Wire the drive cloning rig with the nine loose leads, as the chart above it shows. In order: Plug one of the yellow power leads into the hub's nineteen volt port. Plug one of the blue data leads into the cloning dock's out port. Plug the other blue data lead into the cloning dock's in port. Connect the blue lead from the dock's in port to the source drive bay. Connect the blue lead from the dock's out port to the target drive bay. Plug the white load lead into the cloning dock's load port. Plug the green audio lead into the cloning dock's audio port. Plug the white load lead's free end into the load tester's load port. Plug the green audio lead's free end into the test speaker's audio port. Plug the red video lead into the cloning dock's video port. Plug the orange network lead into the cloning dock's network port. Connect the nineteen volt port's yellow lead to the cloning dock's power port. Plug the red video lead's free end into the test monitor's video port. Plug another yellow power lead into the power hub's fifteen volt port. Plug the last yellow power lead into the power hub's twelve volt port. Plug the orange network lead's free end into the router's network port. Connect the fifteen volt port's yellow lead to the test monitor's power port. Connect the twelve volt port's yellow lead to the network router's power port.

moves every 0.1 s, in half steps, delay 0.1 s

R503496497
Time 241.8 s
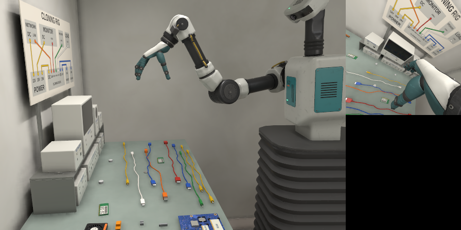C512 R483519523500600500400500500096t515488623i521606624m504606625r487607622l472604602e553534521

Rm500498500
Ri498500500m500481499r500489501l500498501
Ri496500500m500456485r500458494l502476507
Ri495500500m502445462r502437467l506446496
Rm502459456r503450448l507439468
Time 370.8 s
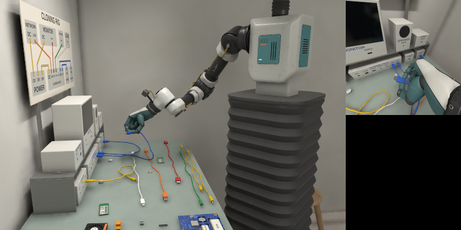C512 R453584547467585460424501565005t519532607i518558609m507545562r490543555l478542551e541541611

R459494591502556501500
R459498591502556501500
R459502589500556500500
R459508589501556498500
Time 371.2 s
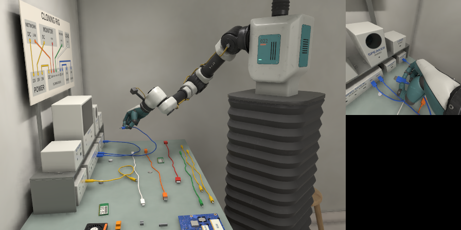C512 R444584565454585475453500588005t519532607i518558609m507545562r490543555l478542551e534534614

R464528574503550499500
R471562546504542502500t501519489i504481487
R480588515504530502500t501520488i504480486
R482590492504516500500t501520487
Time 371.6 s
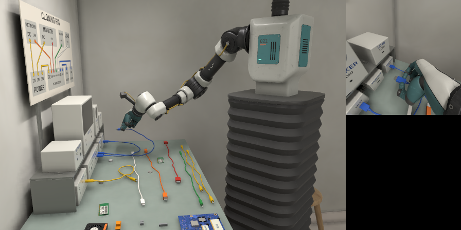C512 R437592579449586491483500599005t519532607i518558609m507545562r490543555l478542551e531539606

R476574481504506500500i504479485
R469558480
R461542485502500501500
R455532489
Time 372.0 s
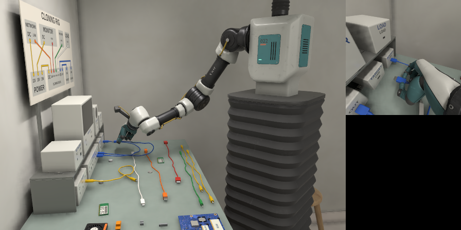C512 R432606577449586495488498599004t518532607i519558609m507545562r490543555l478542551e532551588

R455524489
R459520489
R471512492
hold
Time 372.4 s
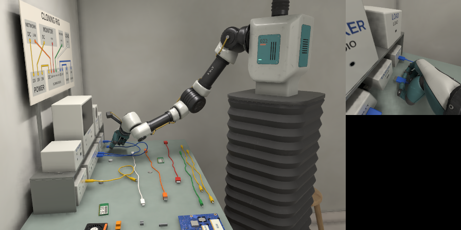C512 R423611576449586496488498599004t518532607i519558609m507545562r490543555l478542551e526551576

Rt502518489i504481487
Rt501514492i503484490
R503496499t500509494i502489493r500501499
hold
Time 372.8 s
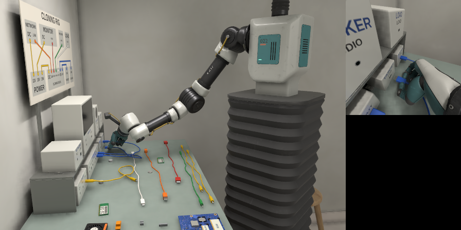C512 R422612575449586496488498599005t519532607i518558609m507545562r490543555l478542551e525550573

hold
Rt500509495r499500500
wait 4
R502494501
hold
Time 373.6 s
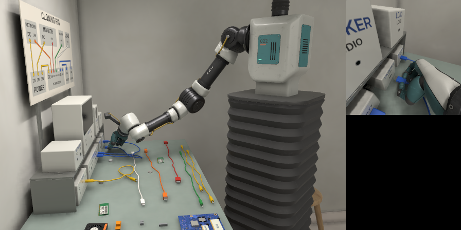C512 R422612575449586496488498599005t519532607i518558609m507545562r489543555l478542551e525550573

hold
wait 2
R498496499
R494494498501496503500
R493492497
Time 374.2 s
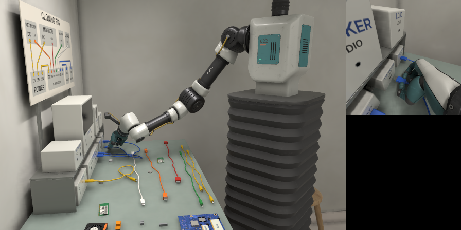C512 R421612575449586496488498599005t519532607i518558609m507545562r489543555l478542551e525550573

R493492497501496503500
R493494497499496502500
R493496497
hold
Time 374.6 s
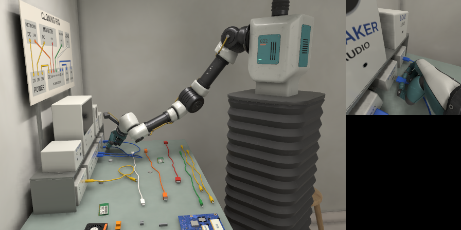C512 R419611575447585494485497599005t519532607i518558609m507545562r489543555l478542551e524550573

R496496498
R500498500
R500500500
R501502503
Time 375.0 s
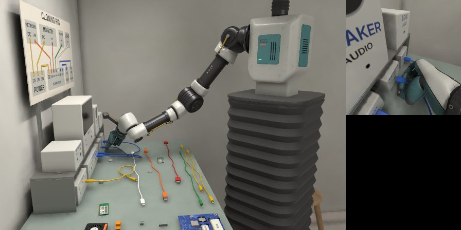C512 R418611575447585494485498599005t519532607i518558609m507545562r489543555l478542551e523550572

hold
R500496500
R499492497
R497492497
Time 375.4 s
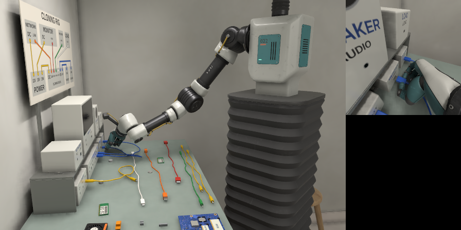C512 R418612575447585494485498599005t519532607i518558609m507545562r489543555l478542551e523550571

Rt500510494i503488493
R497494497t500512493i503486491r500500501
Rt500514492i502484490
Rt501516491i501482488
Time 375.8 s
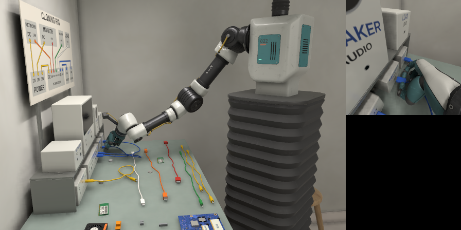C512 R418611575448585494485498599004t518533607i520559609m507545562r489543556l478542551e523549571

Rt502517490i503480487
Rt503519489i504478485
hold
Rt503522486i505476482
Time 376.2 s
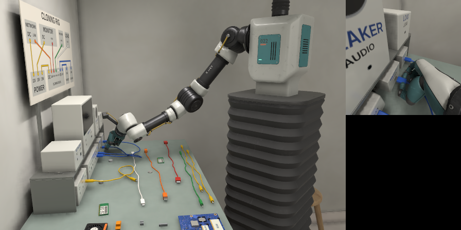C512 R418611575447585494485498599004t517533607i518559609m507545562r489543556l478542551e522549571

R499496497501502503500t504524484i506475480
R497496497501506503500t504525484
R495496496500506504500
R493494495499506502500
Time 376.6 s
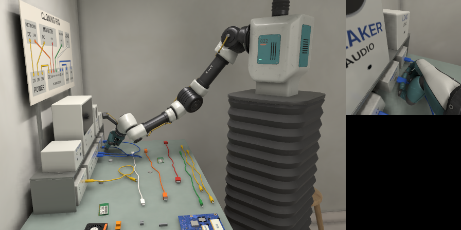C512 R418611575446584496487497599004t517533607i518559609m507545562r489543556l478542551e522549570

R492494494
R490494493499502502500
R490496493
R488494493
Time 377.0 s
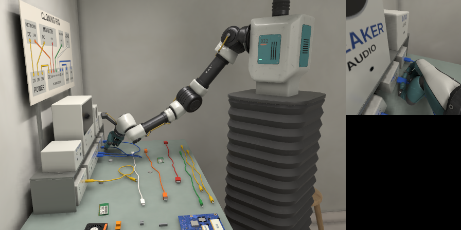C512 R417611575446584497489497599004t516533607i518559609m507545562r489543556l478542551e521549568

R485494494
R483494493
R482494492
R482494490
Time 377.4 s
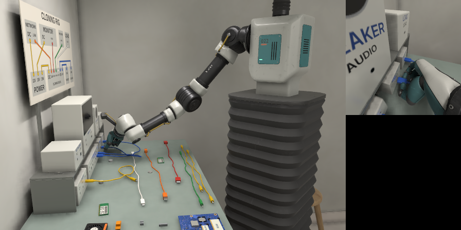C512 R416611575445584497490497599004t515533607i518559609m507545562r489543556l478542551e520548567

R487494490
hold
hold
R494494493
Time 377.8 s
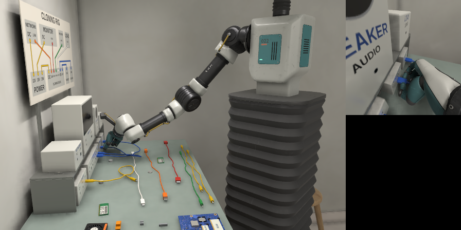C512 R416611575445584497490497599004t515533607i518559609m507545562r489543556l478542551e519548565

R501494494t505519489i505479486
R501494494t501507497i501492496
Rt499499500i500501500
Rt499496501i500503500
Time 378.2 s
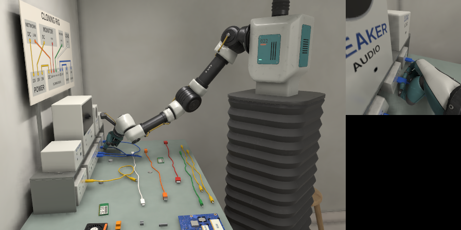C512 R416611575445584497489497599004t516533607i518559609m507545562r489543556l478542551e520548567

Rt499494501i499505500
Rt500491499i499510498m500499505r500498503l501498504
Rt501496499m500498507r500499503l500499503
Ri500504499m500499508r500498506l501498506
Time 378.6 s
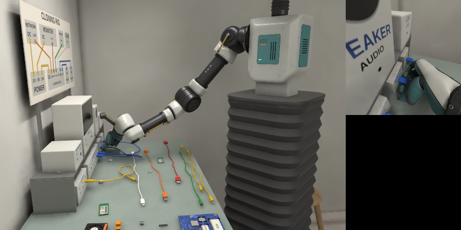C512 R415611574445583496489497599016t515525607i517567608m507544565r490542558l478541553e520548566

Rm500500506r500499503l500499503
Rt501501500i500498500m500500505l500500503
Rr500500502l501500502
Rl501500502
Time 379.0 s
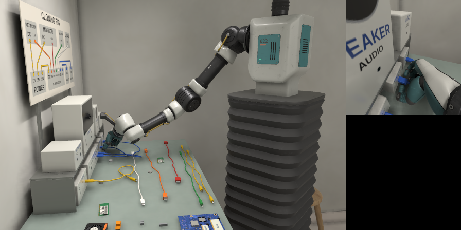C512 R415611574445583496489497599016t517525607i517568608m507543573r490541562l478540557e520548566

Rr500500502
Rr500500502l500500501
R508490501l500500501
R516482503
R527474503r500499501
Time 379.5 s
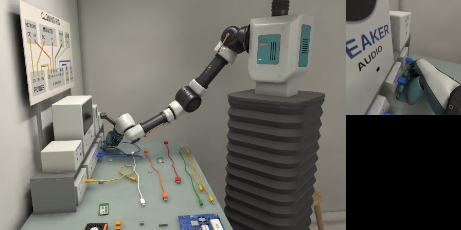C512 R416610574445584496489497599015t517526607i517568608m507543574r490541565l478539559e520548567

R537472505501500498500
R547472507500500496500
R559470510500502496500
R561472509500502496500
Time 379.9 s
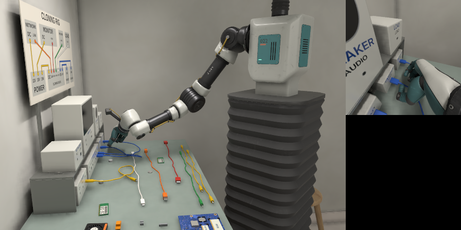C512 R423606575446584496489497599015t517526607i517568608m507543574r490540566l478539559e526550576

R551476509500500496500
R531484504
R514492502
hold
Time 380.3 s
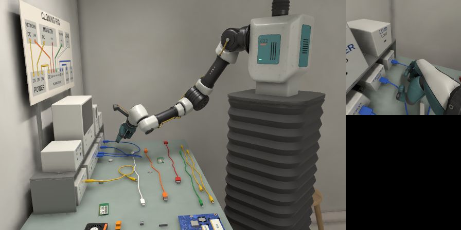C512 R432602577448585496489498599015t517526607i517568608m507543574r490540566l478539559e531550587

hold
hold
hold
B500500501
B502504510
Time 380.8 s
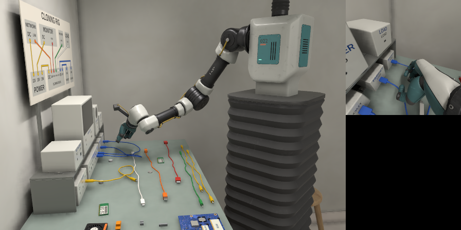C512 R432602577448586496489498599015t517526607i517568608m507543574r490540566l478539559e532550588

B504512527
B506521545
B508527557
B510530563
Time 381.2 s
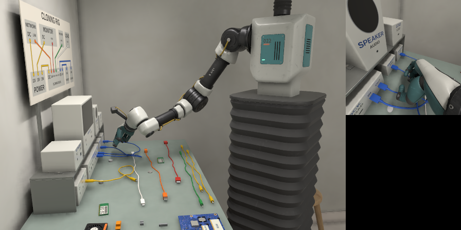C512 R431603556449586491480498598015t517526607i517568608m507543574r490540566l478539559e530550579

B509528561
B508524553
B505517538
B502509519
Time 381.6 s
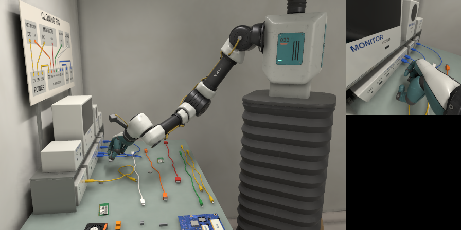C512 R436602516451586484465497594015t517526607i517568608m507543574r490540566l478539559e529550554

hold
hold
R503496499
hold
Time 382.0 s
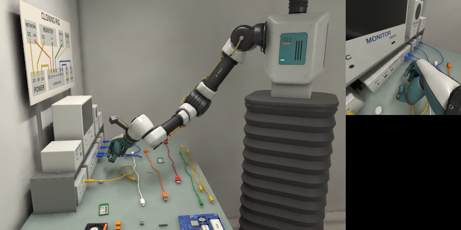C512 R436603513451586482463498593015t517526607i517568608m507543574r490540566l478539559e529550550

hold
hold
hold
hold
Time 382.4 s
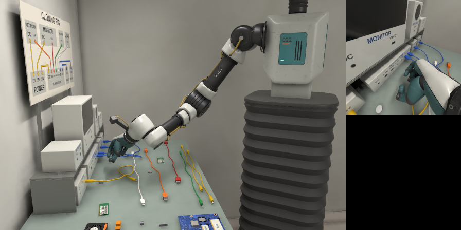C512 R437602512451586482463498593015t517526607i517568608m507543574r490540566l478539559e530550550

R509498489500492500500t500502500i500498500
R519496476500482500500t501504499i501496499
R532496461502468501500t500501500i500499500
R540496452502460501500t501506498i501495498m500500499r500500499l501500499
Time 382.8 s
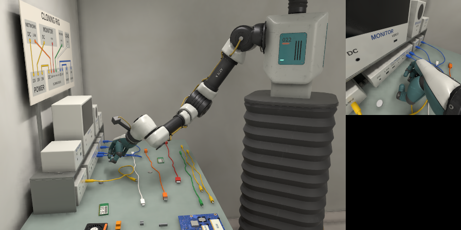C512 R439602509453586479456498590011t517528606i518565607m507543574r490540566l478539559e531551551

R549498441502450501500t500499500i500501500m500500501r500501500l501500500
R554498430501444503500t500499500
R557498424501440503500r500500501
R558500425501440503500
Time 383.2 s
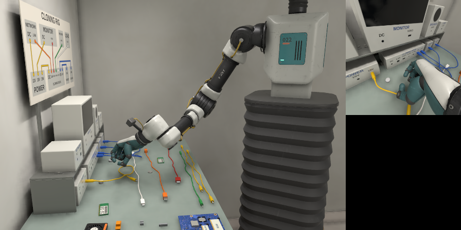C512 R449602497461586466429496570011t518528606i518566607m507543575r490541566l479539559e536552556

R558500425500438500500
R556498426499438502500
R556498426499440502500
R557500424501440503500
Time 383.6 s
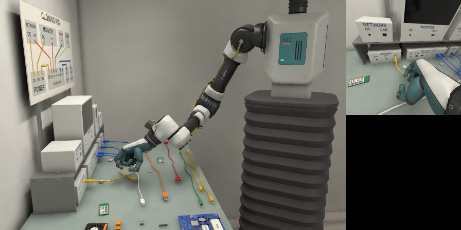C512 R460603483477586453407495536012t517528606i518566607m507543575r490540566l479539559e542554560

R555504423499440502500
R551510426499442502500
R542524433499448502500
R532536442500456500500
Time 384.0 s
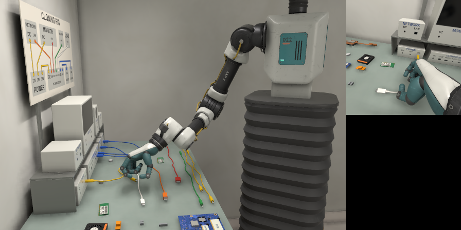C512 R471604468495586448400493498012t517528606i518566607m507543575r490540566l479539559e546556559

R521538457500468500500
R513532471500480500500
R506518485500490500500
hold
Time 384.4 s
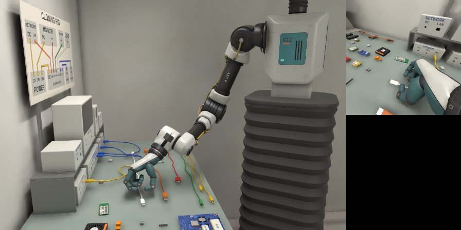C512 R475612460505586449403493478012t517528606i518566607m507543575r490540566l479539559e548559552

R503498499
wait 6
R501500498
hold
hold
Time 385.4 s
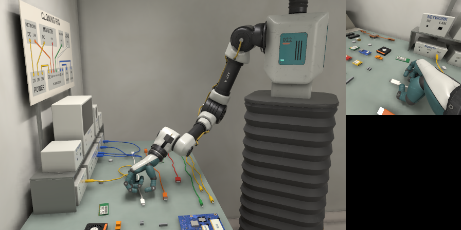C512 R476612460506586449403493477012t517528606i518566607m507543575r490540566l479539559e548559551

hold
R507504490
R511512481
R512518477
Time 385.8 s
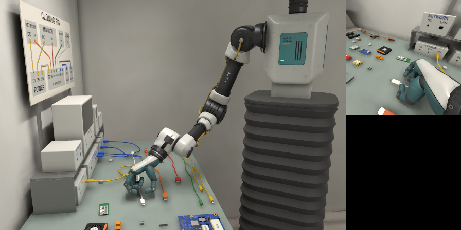C512 R476613459506586449403493477012t517528606i518566607m507543575r490540566l479539559e548559551

R511518481
R507518488
R504516491
hold
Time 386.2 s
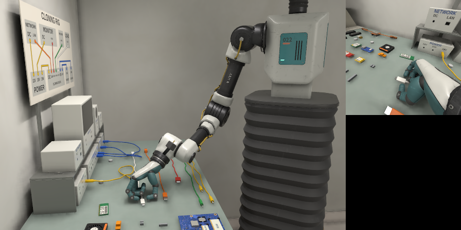C512 R478617456506586449403493477012t517528606i518566607m507543575r490540566l479539559e551561546

hold
hold
Rt499504501i500496501
hold
Ri500495500
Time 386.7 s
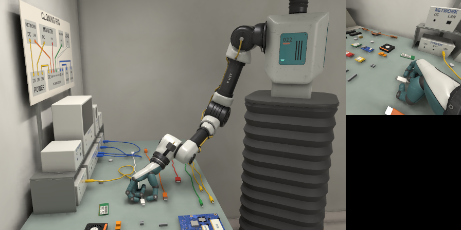C512 R478618456506585448403493477011t518529606i518565608m507543575r490540566l479539559e551561545

Ri501495500
Rt500503500i501495500
Rt500499500i501495500
Rt499497500i500495500
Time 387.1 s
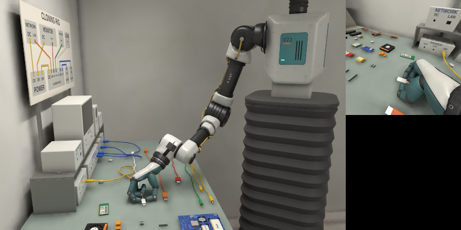C512 R478618456506585448403493477005t518532606i518559608m507543575r490540566l479539559e551561545

Rt499501500i500498499m500500499
Rt500505498i501496497m500500497r500500498l500500498
Rt500510497i501494495r500500497
Rt500509496i501493495m500500497r500500497l501500497
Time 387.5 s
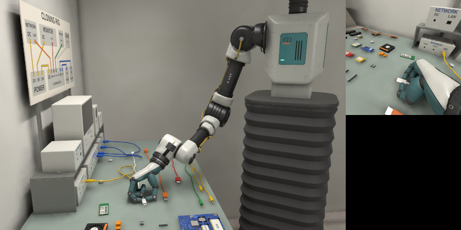C512 R478618455506585448403493477003t518532606i519556608m507543574r490540566l479539559e551561545

Rt500509496i502491495m500500497r500500497
Ri502490495m500500497r500500497l501500498
Rm500500497r500500497l500500498
Rm500500497r500500497l500500498
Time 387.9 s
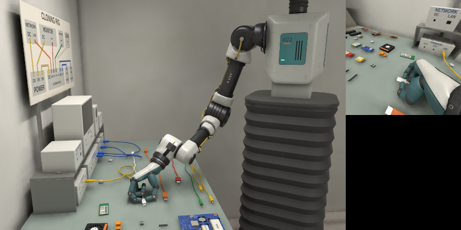C512 R478618456506585448403493477002t519533606i519557608m507544570r490540562l479539556e551561545

hold
R500490500m500500497r500501497l500501498
R500480500501502498500
R498468506498506499500t500507496i502492495m500500497l500501498
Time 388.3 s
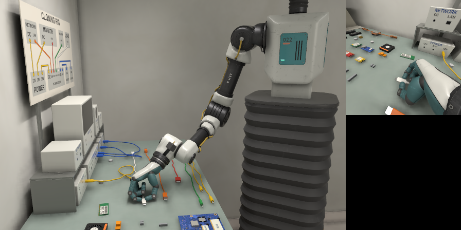C512 R478617456506586449403493477002t518533606i519557608m507544566r490540558l479540553e551561545

R497462516500510500500t499504497i501494497m500501498r500501498
R492452534500520500500t499503498i500495498l500501499
R486438548500530500500r500502499
R479428563501540498500t500503498i501495497
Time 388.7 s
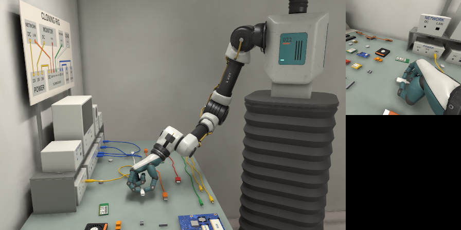C512 R476609460501585448401494487002t518534606i518557609m507544563r490541556l478541551e550560550

R477424573501546498500t500504498i501494497
R475432579501550498500t501505497i502493496
R473444582500552500500t501506497i502492496
R471458583500554500500t501507496i502491495
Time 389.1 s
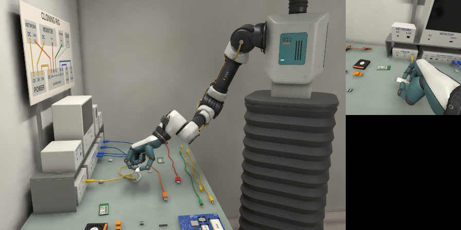C512 R471596474486585450402495517002t518534606i519557609m507545563r490543556l478541551e546555561

R471470583500554500500t501508495i501491494
R471476583501554498500i501490494
R471480583501554498500
R470486585501554498500
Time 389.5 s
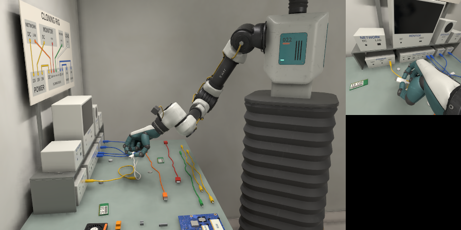C512 R464590491470585457414495551002t518534606i519557609m507545563r490543556l478541551e541549568

R467494586501554498500
R464506589501554498500
R459516589500554500500
R456528592500554500500
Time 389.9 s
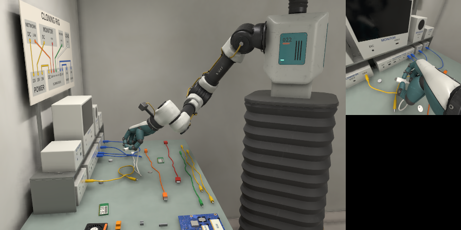C512 R457590509458585470437497578002t519534606i519557609m507545563r490543556l478541551e534543572

R455536590500552500500
R453542589501550498500
R453544584501548498500
R450542570500540500500
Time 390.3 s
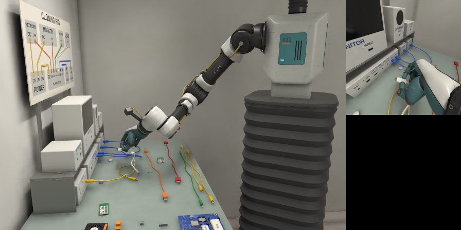C512 R447598527450586485467497595002t519534606i519557609m507545563r490543556l478541551e530541571

R452538551500530500500
R452532531500520500500
R454526517500514500500
R453522504
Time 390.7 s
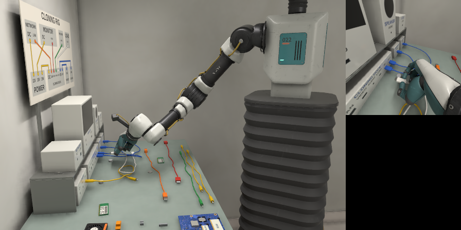C512 R437606537449586495487498599002t519534606i519557609m507545563r490543556l478541551e527544563

R453520497
R457518493
R464514493
R479506493
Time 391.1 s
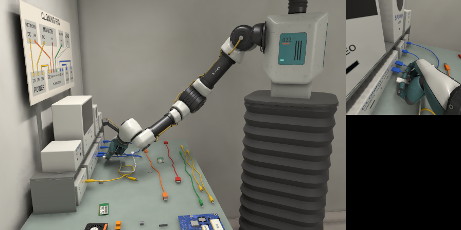C512 R428610537449586496489498599002t519534606i519557608m507545563r490543556l478541551e524546551

hold
Rt500508496i501490495m500501499
Rt499505498i500493497r499501499
Rt499504498i500494497r499501500
